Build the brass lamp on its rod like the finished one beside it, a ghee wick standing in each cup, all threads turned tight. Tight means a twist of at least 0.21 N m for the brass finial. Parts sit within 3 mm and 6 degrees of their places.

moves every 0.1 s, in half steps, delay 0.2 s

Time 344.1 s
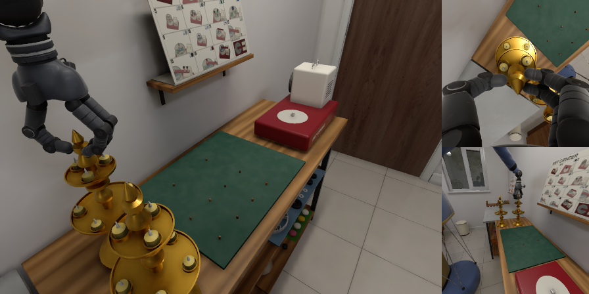C535 R432567349501600500598499519029t500474659i515525660m485525660e539434348

R502498497502406501500e494506501
R501496496502406501500e495508504
R501496496500406500500e495508504
R503498495500406500500e493508503
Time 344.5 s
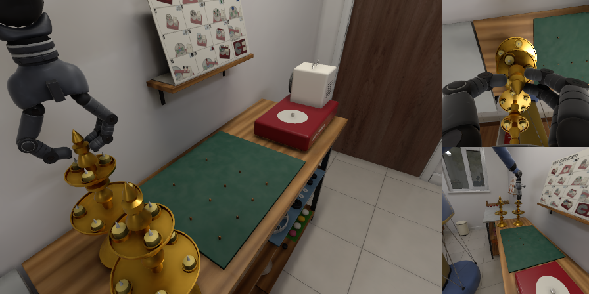C535 R432566349500600500567499574029t500474659i515525660m485525660e539432346

R502498497500434500500
R502498497500472500500
hold
hold
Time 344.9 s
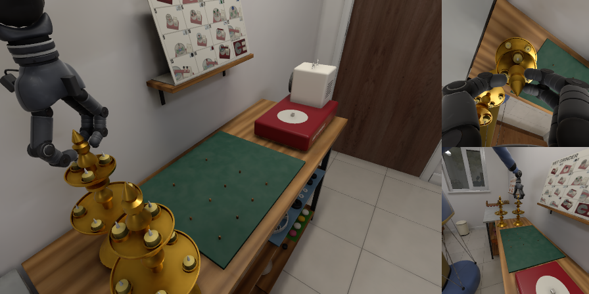C535 R432567349500600500517500599029t500474659i515525660m485525660e539432345

Rt500502500i500499500m500498500
Rt500505500i500490500m500490500
Rt500505500m500490500
Rt500504500i500495500m500501500
Rt500500499i500500499m500499499
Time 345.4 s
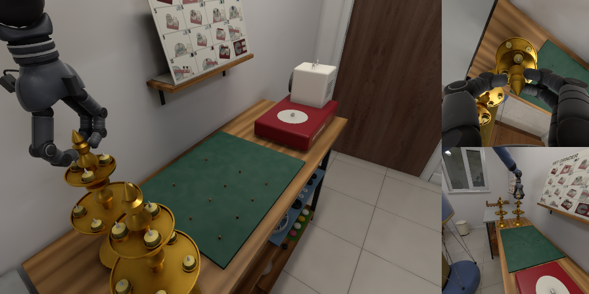C535 R432567349500600500516500599020t500477659i515520661m485520661e539431345

Rt500506496i500495496m500494496
Rt500510494i500491495m500489495
Ri500490495m500489495
R501494496500502500500t500511494i500489495m500489495e494512508
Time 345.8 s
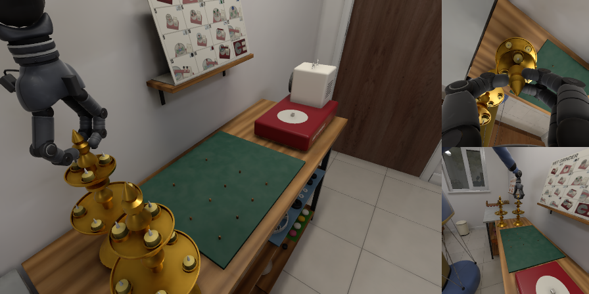C535 R432567349500600500516500599019t500478657i515519660m485520660e539431345

R499496494500528500500t500512494i500489495m500488495e494534542
R498496496500564500500m500488494e492568584
R498496496500586500500e489590599
R499496497500592500500m500487494e487580573
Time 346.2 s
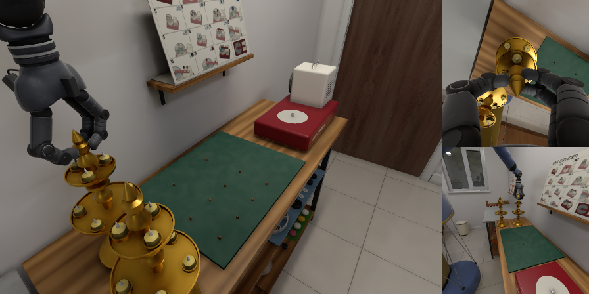C535 R432567349500600500531500595017t500479657i515519659m485520660e539434349

R501496496500594500500
R499496494501596498500
R499496494499594497500
R499496494500586500500e488530514
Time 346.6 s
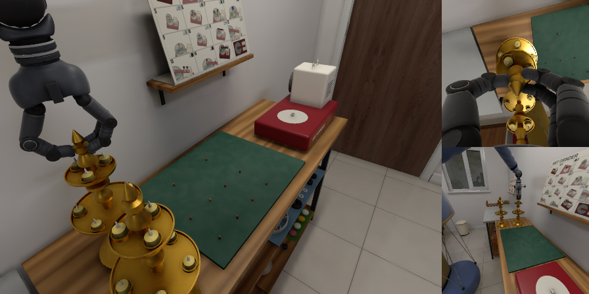C535 R432567349500600500585500553017t500479658i515519659m485519660e539448366

R501496496500584500500e492520509
R501496496500590500500
R501496496500594500500
R501496496500596500500
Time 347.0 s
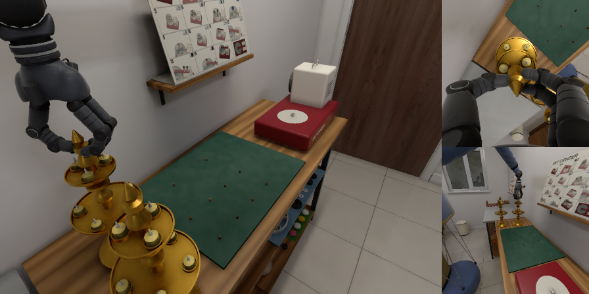C535 R432567350500600500599500489017t500479658i515519660m485519660e538454370

R499496494500586500500e489524505
R499496494500564500500e491504492
R499496494501546498500e494492484
R499496494501538498500e493486481
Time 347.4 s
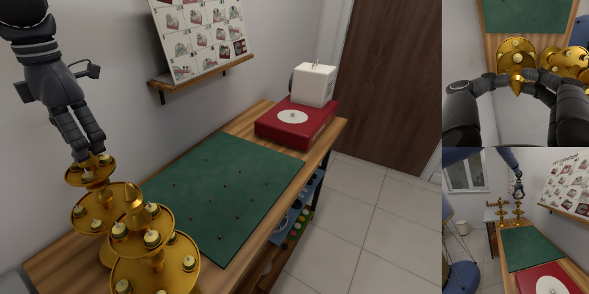C535 R432567350500600500572500430017t500479658i515519660m485519660e538460374

R499496494500536500500e495490487
R499496494500536500500
R499496494500536500500
R499496494500538500500e493510500
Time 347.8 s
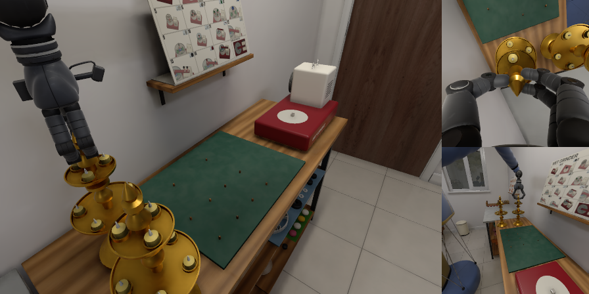C535 R432567350500600500549500413017t500479658i515519660m485519660e538456372

R499496494500538500500e494496491
R499496494500536500500e493494488
R499496494500536500500
R499496494500538500500
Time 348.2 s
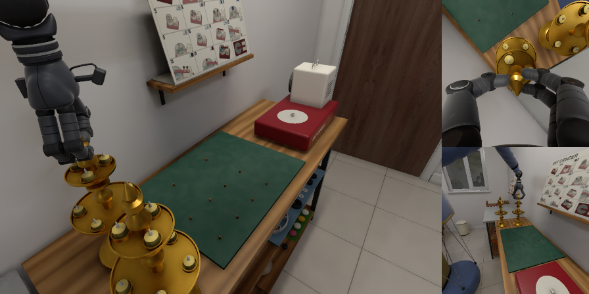C535 R432567350500600500523500403017t500479658i515519660m485519660e538457372

R499496494501538498500
R499496494501538498500e491510496
R499496494500538500500e495502494
R499496494500536500500
